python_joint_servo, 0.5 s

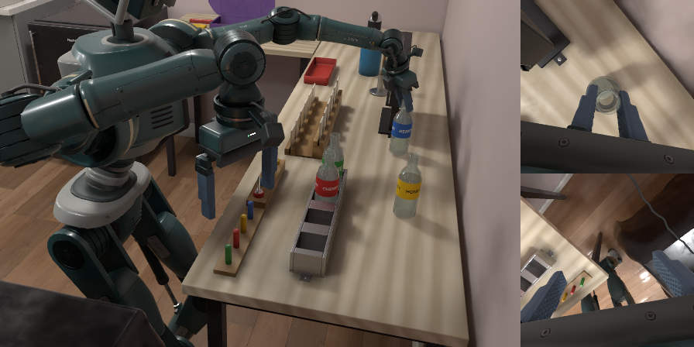R joints 148 64 -126 95 -66 106 -123, 403 -388 344, 0 0 -100, -50 -86 0, 110. L joints 103 44 -119 45 -83 65 -143, 642 512 160, 30 22 -93, 59 -81 0, 25. Torso joints 387. Base. Camera 604 -1051 773, -22 84 -49, 97 26 2
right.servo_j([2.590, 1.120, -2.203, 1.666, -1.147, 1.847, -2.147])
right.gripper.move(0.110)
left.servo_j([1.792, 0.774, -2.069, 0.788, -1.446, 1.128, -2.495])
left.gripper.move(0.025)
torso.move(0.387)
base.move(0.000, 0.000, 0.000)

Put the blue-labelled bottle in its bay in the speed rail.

right.servo_j([2.591, 1.121, -2.203, 1.666, -1.148, 1.847, -2.147])
left.servo_j([1.902, 0.771, -2.089, 1.070, -1.534, 1.196, -2.220])
left.gripper.move(0.000)
